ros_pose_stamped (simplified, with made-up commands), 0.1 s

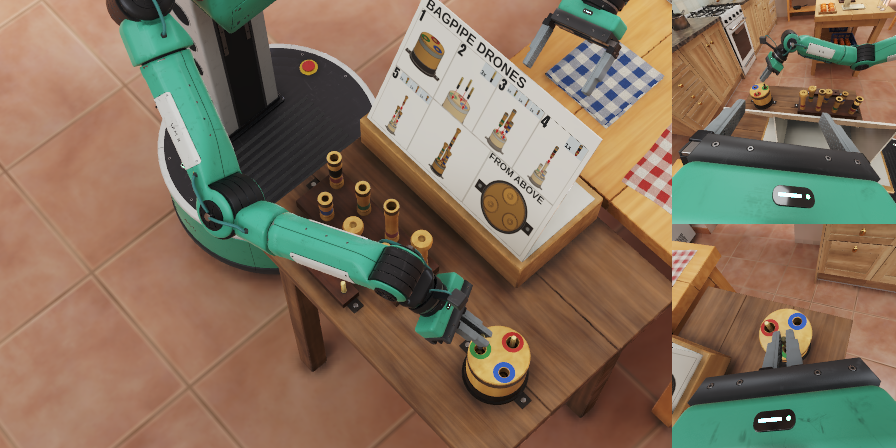R 881 -202 161, 66 31 -68, 43 -91 0, 7. L 693 154 380, 18 -89 -42, -96 -8 -25, 110. Camera 1273 -771 1952, -36 27 -89, 68 74 -5
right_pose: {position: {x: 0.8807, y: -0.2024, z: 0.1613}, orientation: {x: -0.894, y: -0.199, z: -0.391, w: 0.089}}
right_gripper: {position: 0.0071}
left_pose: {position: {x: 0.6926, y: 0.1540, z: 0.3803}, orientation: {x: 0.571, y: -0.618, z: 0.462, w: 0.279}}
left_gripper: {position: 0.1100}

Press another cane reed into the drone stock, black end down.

right_pose: {position: {x: 0.8809, y: -0.2016, z: 0.1536}, orientation: {x: -0.894, y: -0.199, z: -0.391, w: 0.089}}
right_gripper: {position: 0.0001}
left_pose: {position: {x: 0.6927, y: 0.1541, z: 0.3802}, orientation: {x: 0.571, y: -0.618, z: 0.463, w: 0.278}}
